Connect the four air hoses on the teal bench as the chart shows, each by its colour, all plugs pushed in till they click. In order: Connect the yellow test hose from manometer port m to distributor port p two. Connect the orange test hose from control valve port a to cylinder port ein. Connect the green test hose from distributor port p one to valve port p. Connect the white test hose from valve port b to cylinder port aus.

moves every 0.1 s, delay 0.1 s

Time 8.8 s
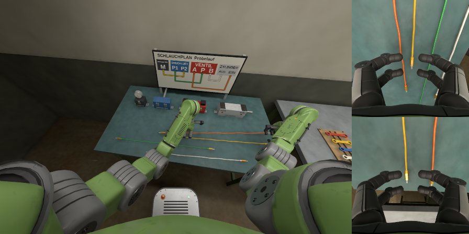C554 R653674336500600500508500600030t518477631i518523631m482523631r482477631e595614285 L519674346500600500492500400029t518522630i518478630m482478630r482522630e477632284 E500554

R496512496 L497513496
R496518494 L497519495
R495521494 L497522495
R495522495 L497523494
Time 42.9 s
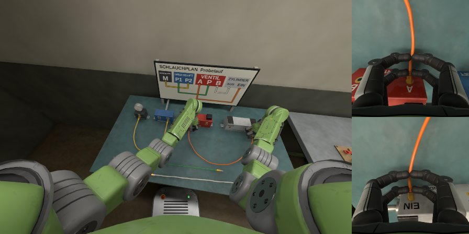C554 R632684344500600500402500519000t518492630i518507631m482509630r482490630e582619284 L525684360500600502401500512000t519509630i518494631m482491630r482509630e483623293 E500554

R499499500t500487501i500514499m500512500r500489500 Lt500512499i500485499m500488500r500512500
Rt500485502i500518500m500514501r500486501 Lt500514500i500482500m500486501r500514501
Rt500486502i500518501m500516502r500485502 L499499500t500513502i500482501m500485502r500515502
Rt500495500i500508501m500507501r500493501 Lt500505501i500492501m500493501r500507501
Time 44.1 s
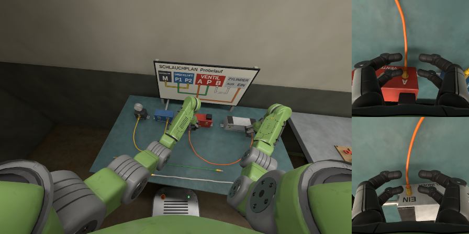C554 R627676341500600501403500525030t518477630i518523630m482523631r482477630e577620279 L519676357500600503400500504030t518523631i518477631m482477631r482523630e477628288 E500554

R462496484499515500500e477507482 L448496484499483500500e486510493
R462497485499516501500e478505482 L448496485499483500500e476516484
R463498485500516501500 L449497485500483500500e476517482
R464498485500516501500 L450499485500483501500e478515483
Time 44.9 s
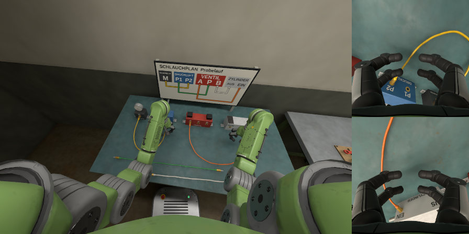C554 R598674330501600500424501565030t518477630i518523630m482523631r482477630e561626264 L479673345500600502409501459030t518523631i518477631m482477631r482523630e460639274 E500554

R468499497500515501500 L449500485499483500500
R468500501500515501500 L449500485499483501500
R468500502499515500500 L450500485499483501500
R466500502500515500500 L451500486500483501500
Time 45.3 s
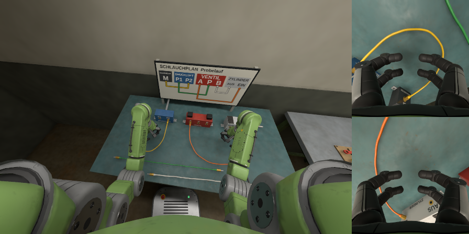C554 R584673329501600501442500581030t518477630i518523630m482523631r482477630e556629259 L457673339500600501423501437030t518523631i518477631m482477631r482523630e453639267 E500554

R462500494500515501500 L452500487500484501500
R457501482500514501500 L455500488499485501500
R456500474500511501500 L464501490499488500500
R458500470500510501500 L472500491500491500500
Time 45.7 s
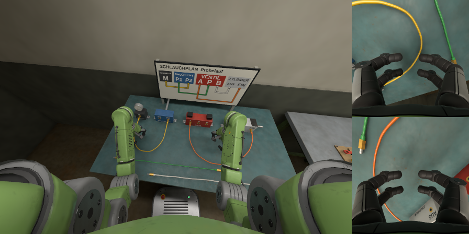C554 R567674326501600500461500592030t518477630i518523630m482523631r482477630e552631252 L436673333500600500440500420030t518523631i518477631m482477631r482523630e449639262 E500554

R462501471500512501500 L467501490500489501500
R467503473500513501500 L458501487500486501500
R475503478500514501500 L453502485500484501500
R480503483500515501500e503500485 L452502484500483501500
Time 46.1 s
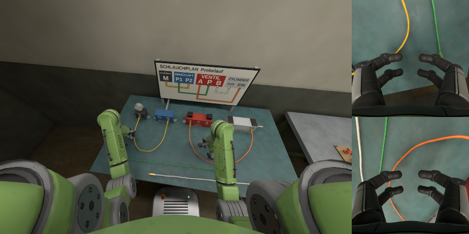C554 R550674314501600501478500598030t518477630i518523630m482523631r482477630e551633240 L421674329500600500456500410030t518523631i518477631m482477631r482523630e446639262 E500554

R478503485499516501500 L452502485499483501500
R474503485499515500500 L454502486499485500500
R474502487500513500500 L461501487500487500500
R478501490500510501500 L470501490500489501500
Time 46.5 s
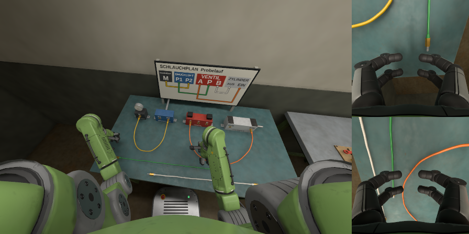C554 R539676306501600500504500600030t518477630i518523630m482523631r482477630e554635234 L398675322501600500481500402030t518523631i518477631m482477631r482523630e439639263 E500554

R489501495500505501500 L484500494
R498500498 L495499497
L501499499500500501500
hold
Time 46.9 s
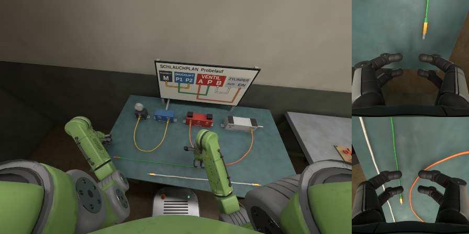C554 R534676304500600500511500599030t518477630i518523630m482523631r482477630e555635233 L391676320500600500489500401030t518523631i518477631m482477631r482523630e437639264 E500554

hold
hold
hold
hold
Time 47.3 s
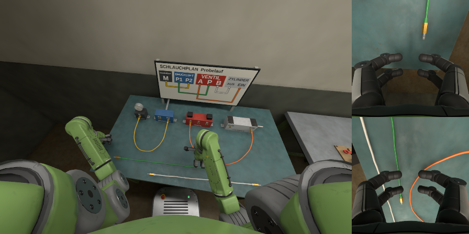C554 R534676305500600500510500599030t518477630i518523630m482523631r482477630e554635233 L391676320500600500489500401030t518523631i518477631m482477631r482523630e437639264 E500554

R501500500 L502499499
hold
R501500499
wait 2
B498496500
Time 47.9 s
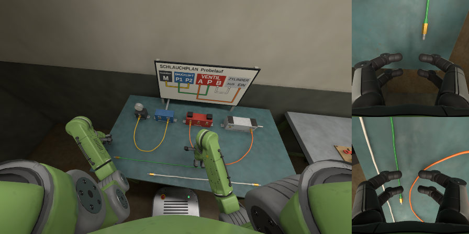C554 R534676305500600500510500599030t518477630i518523630m482523631r482477630e554635234 L392676320500600500489500401030t518523631i518477631m482477631r482523630e437639263 E500554

B492486500
B484473499
B477463499
B475459499
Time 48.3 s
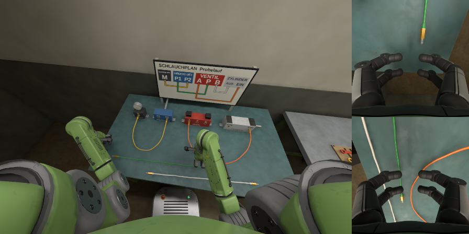C555 R536676304501600500510500599030t518477630i518523630m482523631r482477630e558635231 L394677319501600499489499401030t518523631i518477631m482477631r482523630e441639261 E500554

B478463499
B484474499
B493488499
hold
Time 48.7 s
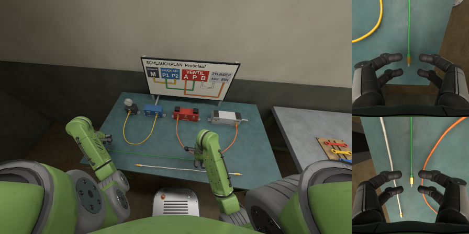C554 R532676306499600501510499599030t518477630i518523630m482523631r482477630e550636236 L390674321498600500489500401030t518523631i518477631m482477631r482523630e433640266 E500554

hold
hold
hold
hold
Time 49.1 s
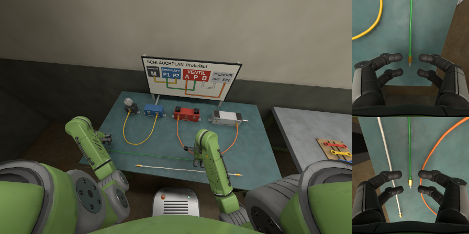C554 R535676304501600500510500599030t518477630i518523630m482523631r482477630e557635232 L393677319500600499489499401030t518523631i518477631m482477631r482523630e440639262 E500554

hold
hold
hold
hold
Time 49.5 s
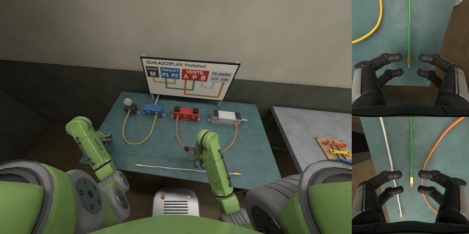C554 R534676305500600500510500599030t518477630i518523630m482523631r482477630e553636234 L391675320499600500489500401030t518523631i518477631m482477631r482523630e436639264 E500554

R498506500 L499508501
R500513499 L501514500
R502518498 L503517500
R502520498 L504519500
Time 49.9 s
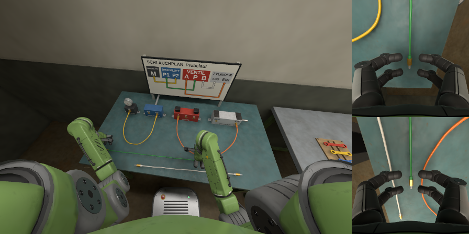C554 R534679304500600500510500599030t518477630i518523630m482523631r482477630e555637233 L392679320500600499489499401030t518523631i518477631m482477631r482523630e438640263 E500554

R501521499 L504521500
R500520500500500500500 L502522500500499500500
R500518499 L501520500
R501515498 L500516500
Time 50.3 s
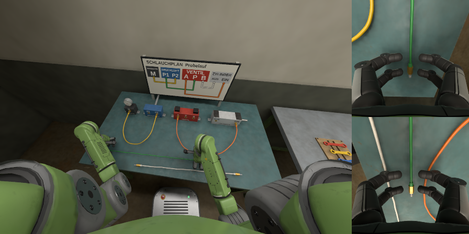C554 R534689305500600499510500599030t518477630i518523630m482523631r482477630e555640232 L393690321500600499489499401030t518523631i518477631m482477631r482523630e439643262 E500554

R501511499 L501512499501500500500
R501508499 L501508498
R501504498
L501503498
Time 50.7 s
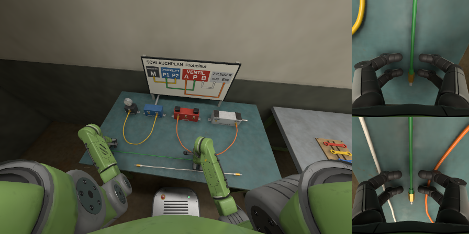C554 R534694305500600500510500599030t518477630i518523630m482523630r482477630e555640231 L393694321500600500490500401030t518523630i518477630m482477630r482523630e440643261 E500554

Lr500500501
hold
Rt500502500i500498500m500498500r500502500 Lt500498501i500502501m500502501r500498501
R502500498t500504500i500496500m500495500r500505500 L503502498t500496501i500504501m500504501r500496501
R503499498 L504501498m500505500
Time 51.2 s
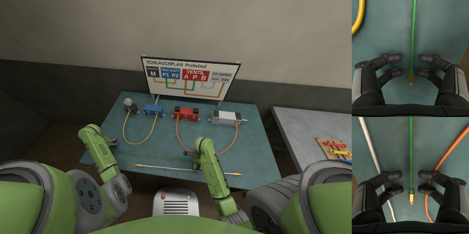C554 R534694305500600500510500599028t518478630i518522630m482523630r482478630e555640231 L393694321500600500490500401028t518522630i518478630m482478630r482522630e439643261 E500554

Rt500503500i500496500r500505500 L504501498t500496500i500505500m500505500r500495500
Rt500503500i500496500m500495500r500505500 Li500505500m500505500r500495500
Ri500496500 Lt500498500i500505500m500505500r500495500
Rt500503500i500496500m500495500r500504500 Lt500498500i500505500m500505500r500495500
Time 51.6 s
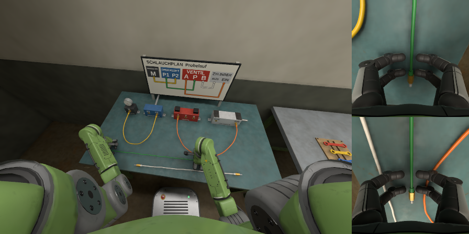C554 R535693304500600500510500599019t518482630i518517630m482518630r482484630e555640231 L394694321500600500490500401018t518517630i518484630m482484630r482516630e440643261 E500554

Rt500503500i500496500m500495500r500505500 Lt500497500i500504500m500505500r500495500
Rt500503500i500496500m500495500 Lt500497500i500504500m500504500r500496500
Rt500504500i500496500m500495500r500505500 Lt500496501i500504501m500504501r500496501
Rt500504500i500496500m500495500r500505500 Lt500496501i500504501m500499501r500501501
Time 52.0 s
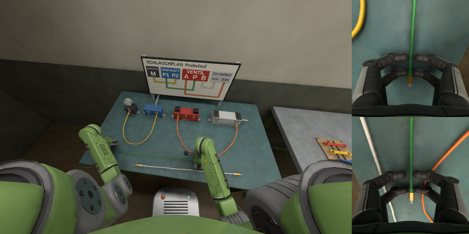C554 R535693304500600500510500599011t518486630i518513630m482514631r482489630e555640231 L394694321500600500490500401009t518514630i518489630m482489630r482512630e440643261 E500554

Rt500504500i500496500m500495500r500505500 Lt500496500i500504500m500499500r500501500
Rt500504500i500496500m500500499r500499500 Lt500496500i500505500
Rt500504500i500495500m500500499 Lt500496500i500505500
Rt500504500i500495500 Lt500496500i500505500
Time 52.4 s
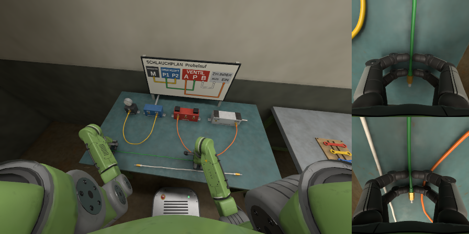C554 R535693304501600500510500599003t519491631i518509631m482513631r482489631e555640231 L394694321500600500489500401003t518510631i518492631m482488631r482513631e440643261 E500554

Rt500505500i500494500 Lt500499499i500502499m500502499r500498499
Rt500503499i500499499 Lt500497498i500506497m500505498r500495498
Rt500503497i500495496m500496498r500504498 Lt500495496i500509494m500508496r500492496
R500499500t500505495i500491494m500492496r500508496 L501499498t500492495i500512492m500511494r500489494
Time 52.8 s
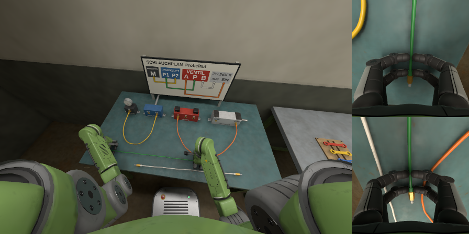C554 R535693304500600500510500599002t519491632i518509632m482513631r482489631e555640231 L394694321500600500490500401002t518510631i518492631m482489630r482511630e440643261 E500554

R500493500t500508494i500486492m500488494r500512494 L501494498i500513492m500511494r500489494
R499486501501500500500t500509494i500485491m500488494r500512493 L503486501501501500500m500511494r500489494
R499479506504499501500 L505478506502502501500
R499475513509497502500 L507474512504503503500t500492495
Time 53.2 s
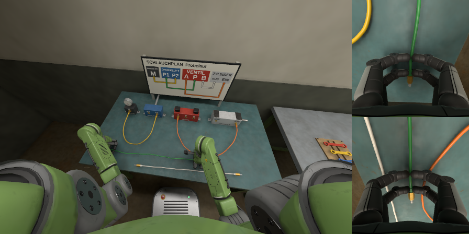C554 R535689305500600501510499599001t519492631i518508631m482511630r482491630e555640231 L395690321500600501489501401001t518509630i518492630m482490630r482510629e440643260 E500554

R500477520513495502500 L510476520506505505500
R501480525516494502500 L512479526508506505500
R501482527517493502500 L512481528509507505500
R500482526517492501500 L512481527509508505500
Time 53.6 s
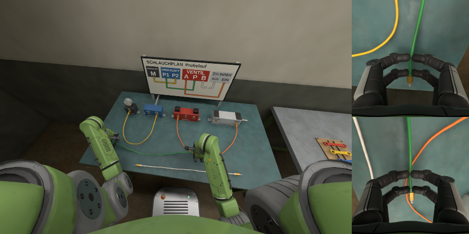C554 R534678317495597524501476597001t519492631i518508631m482511630r482491630e555640230 L399679333493599512479511403001t518509630i518492630m482490630r482510629e441642263 E500554

R499483525516492500500 L513482525508509505500
R498483524516491499500 L514483524508510506500
R498485524516490498500 L515484523508511505500
R497487524515490497500 L515486523507513505500
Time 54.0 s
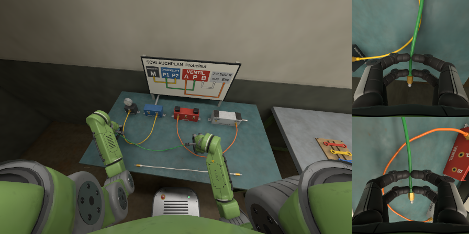C554 R533671329492589545488454588001t519492631i518508631m482511630r482491630e555641229 L405672345487596525464519409001t518509630i518492630m482490630r482510629e443642265 E500554

R496489524514489496500 L516488523506514505500
R495492524512487494500 L518491522506515505500
R495495523510487492500 L518494521504516505500
R494498522508486492500 L519497520502517505500
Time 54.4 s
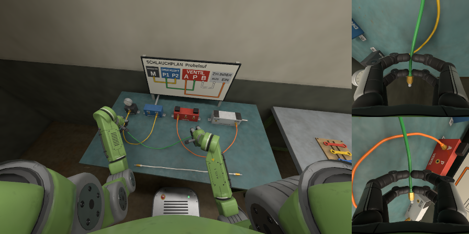C554 R531668339490581558471442576001t519492631i518508631m482511630r482491630e554641231 L411668354487593534445522419001t518509630i518492630m482490630r482510629e444642266 E500554

R493499520505486491500 L519499518501517505500
R492499519502486490500 L519499515499517505500
R492500516499486490500 L519499513498517504500
R492501514497486490500 L518501511496517503500
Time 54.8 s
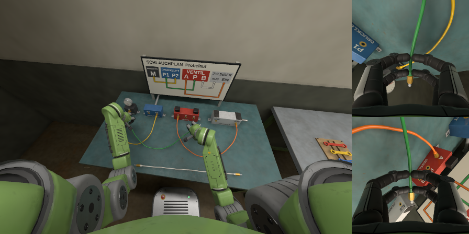C554 R527668349488580559444445563001t519492631i518508631m482511630r482491630e552642241 L420668363490592537422516439001t518509630i518492630m482490630r482510629e445640271 E500554

R492502512495486490500 L517502509495517503500
R492503511494486490500 L516504507495516503500
R492505509492487491500 L516505506494516502500
R492506508491487491500 L515506505494515502500
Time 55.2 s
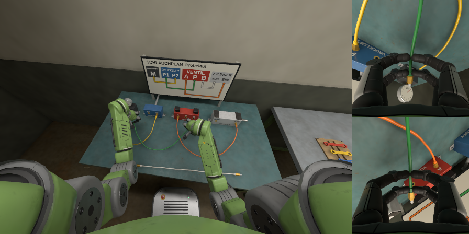C554 R524669354489585551427459554001t519492631i518508631m482511630r482491630e550642250 L427670366494595532410509457001t518509630i518492630m482490630r482510629e445639275 E500554

R492507506490487491500 L514507504494514502500
R493507506490487492500 L513508502493514501500
R493507505490487493500 L513507501493514501500
R492507504489487493500 L513507501493514501500
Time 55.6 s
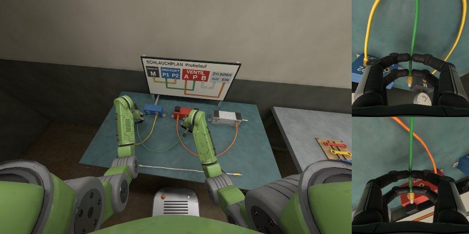C554 R520673357493594534411478541001t519492631i518508631m482511630r482491630e545638265 L433674368498598522402502480001t518509630i518492630m482490630r482510629e446636281 E500554

R492506503489487494500 L513507501493514501500
R493506503489488494500 L513507500493514501500
R493506503488488494500 L513506499493513500500
R493507504489488495500 L512507500493513500500
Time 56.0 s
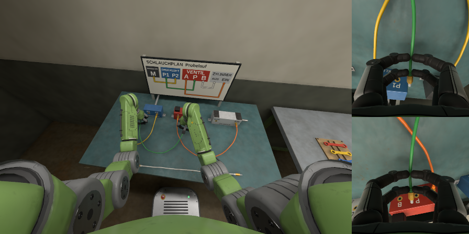C554 R517677358497599515404493526000t519492631i518508631m482511630r482491630e541633276 L439677368500599511400500500001t518509630i518492630m482490630r482510629e447633286 E500554

R494510506490489496500 L511510503494511500500
R496513508492491497500 L509513506496509500500
R499515510 L506515509
R501513509 L504513509500501500500
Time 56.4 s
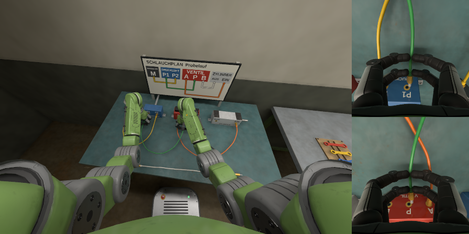C554 R515683361501600504401500513000t519492631i518508631m482511630r482491630e538629285 L443683371501600504401501514001t518509630i518492630m482490630r482510629e448631291 E500554

R502506504
hold
R501499498 L500498498
hold
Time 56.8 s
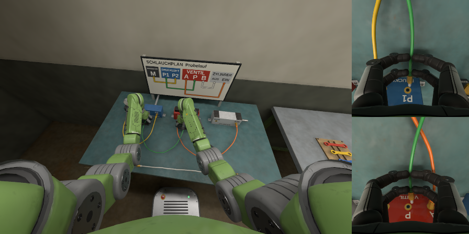C554 R515685363501600504401500514000t519492631i518508631m482511630r482491630e538629286 L443685372501600504401501514001t518509630i518492630m482490630r482510629e448630292 E500554

hold
hold
R503498502498501500500 L503499502499500501500
R505497504497502500500 L504498505
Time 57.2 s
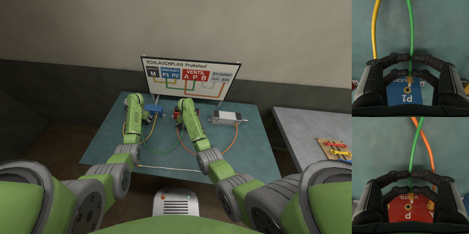C554 R515685363501600504401500514000t519492631i518508631m482511630r482491630e538629286 L443685372501600504401501513001t518509630i518492630m482490630r482510629e448630293 E500554

R506497505497502500500 L505498506499500501500
R506497505497502500500 L505498505
R504497504 L503498503
R502499502 L501499502
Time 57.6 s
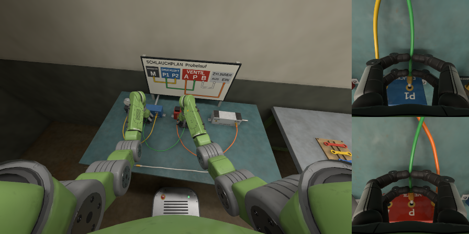C554 R517684365501600499401501517000t519492631i518508631m482511630r482491630e538626291 L445685375500600502401500513001t518509630i518492630m482490630r482510629e449628296 E500554

R501499503 L501499503
R501498504 L501498504
R501499504 L501499504
R501500504 L501499504i500513492
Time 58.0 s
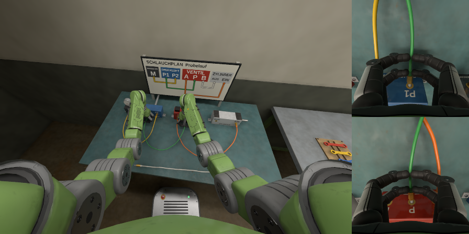C554 R518684367501600499401501517000t519492631i518508631m482511630r482491630e538625293 L445685377500600503401500513001t518509630i518492630m482490630r482510629e449626298 E500554

R501499504 L501499503
hold
hold
R502498506t500514490i500479485m500482488r500519487 L501498506t500487491i500520486m500518488r500482488
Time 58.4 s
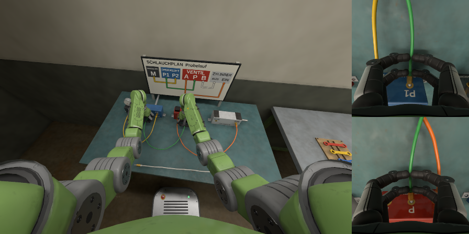C554 R518684369501600499401501517000t519492631i518508631m482511630r482491630e538625295 L445685378500600503401500513001t518509630i518492630m482490629r482510629e449626300 E500554

R503497510t500520484i500471475m500474479r500527478 L502497510t500481486i500528477m500526480r500474480
R503497512i500470474m500473478 L503495513t500481485i500529475m500527478r500473479
R503496514t500520484r500528477 L503496514t500481485
R503494517 L502495517m500527479
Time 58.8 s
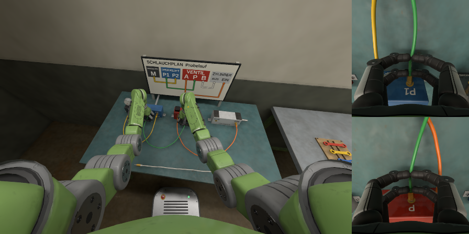C554 R518684371501600498401501517000t519493630i518508631m482510629r482491629e538623298 L446685381500600502401500513000t518509629i518493630m482490629r482509629e450624303 E500554

R503495519 L503495519i500528476
Rm500473478
R503495516
R503496516 L502496515
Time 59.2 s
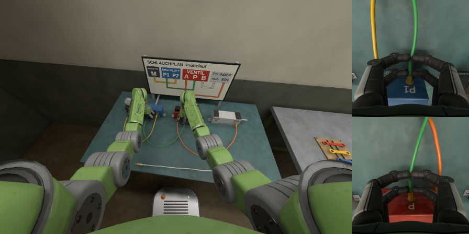C554 R519684374501600498402501517000t519493630i518508631m482510630r482491630e538621303 L446685384500600502401500513000t518509629i518493630m482490629r482509629e450621308 E500554

R503497515 L502497514
R502497510 L502498509
R501498504 L501498503
R501498501 L501499500
R501499499 L501499499t501481486
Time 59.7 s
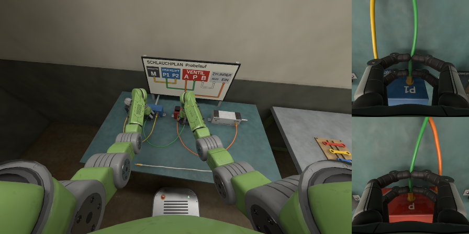C554 R519684373501600499401501517000t519493630i518508631m482510630r482491630e538622300 L446685382500600503401500513000t518509629i518493630m482491629r482509629e450623304 E500554

R501499499 L501499499
hold
hold
R501499500i500470475r500528478 Li500527477m500527480r500474480
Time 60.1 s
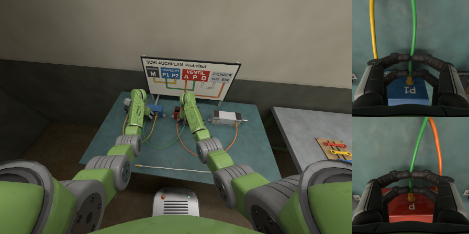C554 R518684370501600499401501517000t519493630i518508631m482510630r482491630e538623296 L446685380500600503401500513000t519508629i518494630m482491629r482509629e450624301 E500554

Rt500512490i500478483m500481486r500520485 L501500500t500489491i500519485m500519487r500482487
R501500500t500497497i500498495m500498496r500502496 Lt500503498i500500496m500502497r500499497
Rt500485501i500513499m500511500r500488500 Lt500513501i500485500m500488501r500512501
Rt500484502i500516500m500514501r500485501 Lt500514502i500482502m500486502r500514502
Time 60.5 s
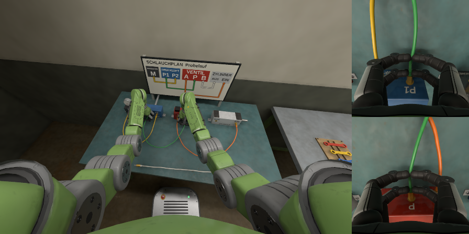C554 R518684371501600499401501517001t519491629i518508629m482511629r482491629e537623296 L446685380500600503401500513002t519511628i518493629m482490629r482510628e449624301 E500554

Rt500486502i500516502m500514502r500484502 Lt500513503i500482502m500485503r500515503
Rt500495500i500508501m500507501r500492501 Lt500505501i500492502m500493502r500507502
R500497498t500500499i500502501m500502501r500498501 L500497498t500501500i500498500m500498500r500502500
R500491497m500499500 L500492497t500499500m500501500r500499500
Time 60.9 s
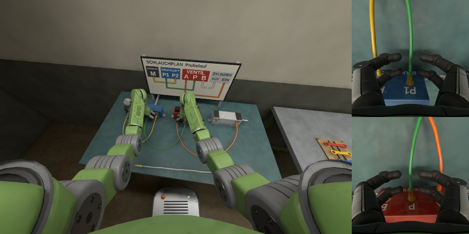C554 R518684370501600499401501517032t519476631i518524630m482524630r482476630e537623295 L446685380500600503401500513032t519524631i518476631m482476631r482524631e449624300 E500554

R501486495i500499500 L500486496t500499500i500502500
R504482493501502500500m500499500r500501500 L501481492503497500500i500501500r500499500
R509482491502505501500 L502481487507494499500
R515486489503507501500 L504486485511491499500
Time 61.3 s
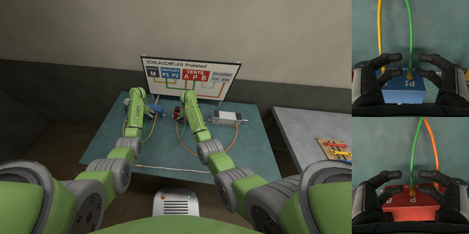C554 R519678369500600501402500519030t519477631i518523631m482523630r482477631e538623294 L446679378500600506401499510030t519523631i518477631m482477631r482523631e450625298 E500554

R518492488503508501500 L505492483513489499500
R520496489504509501500 L505496483513488498500
R520498490504510501500 L505498484513488497500
R520499490504510501500 L504498485514488497500
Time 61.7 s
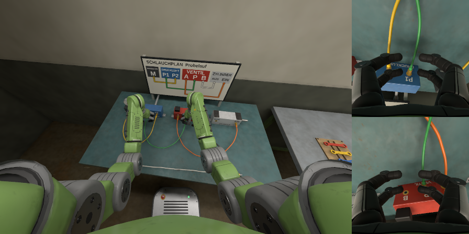C554 R527675365499600506405497532030t519477631i518523631m482523630r482477631e542628288 L447675372500597525400501494030t519523631i518477631m482477631r482523631e450635284 E500554

R520498490504510501500 L504498484514487496500
R521498489503510501500 L505498483513487495500
R521498489503510501500 L505497482512488494500
R522498488504511500500 L505498482512488493500
